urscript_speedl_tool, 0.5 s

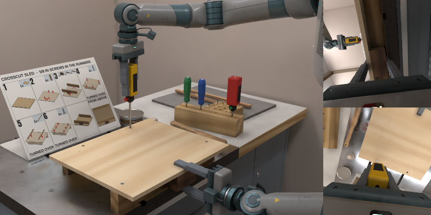R -105 414 1390, 2 100 -1, -47 0 -88, 42. L 57 582 1103, -73 0 68, 0 100 0, 60. Base. Camera 624, 0 32 95, 100 -1 0

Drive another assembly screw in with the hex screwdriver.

speedl(in_tool([0.000, 0.002, 0.006, 0.00, 0.00, 0.00]), a=5) # right
rq_move(192) # right
speedl(in_tool([0.000, 0.000, 0.000, 0.00, 0.00, 0.00]), a=5) # left
rq_move(215) # left
set_base([0.000, 0.000, 0.000])
